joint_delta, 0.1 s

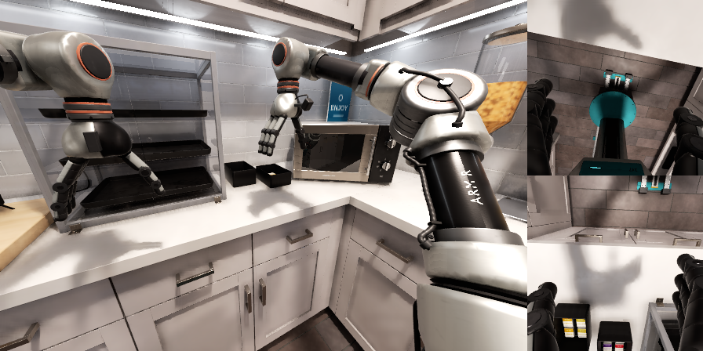R joints -29 143 39 56 -50 111 95, 539 -399 252, 0 0 -100, 0 100 0, 126, tips 0 -75 145, 23 74 147, 0 74 147, -23 74 147. L joints 137 4 -125 55 -37 98 -50, 558 22 189, 0 0 -100, 0 -100 0, 126, tips 0 76 145, 23 -74 147, 0 -74 147, -23 -74 147. Torso joints 443. Base. Camera 129 -51 346, 79 -52 -33, -55 -84 0

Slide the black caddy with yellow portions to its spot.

R504498501505500500503500 L503502501505500499502500 B550493515
